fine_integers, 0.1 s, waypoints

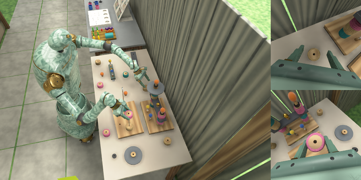R 620 -385 225, 63 -7 -77, -13 -99 -1, 54. L 749 20 89, 57 -29 -76, -46 -89 0, 78. Base. Camera 686 -1022 1309, -2 62 -79, 100 3 0
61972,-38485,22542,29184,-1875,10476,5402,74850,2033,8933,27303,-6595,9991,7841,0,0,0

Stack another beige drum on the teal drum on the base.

61972,-38485,18542,29107,-1767,10523,4176,74850,2033,3433,27288,-6655,9917,7841,14,26,-9
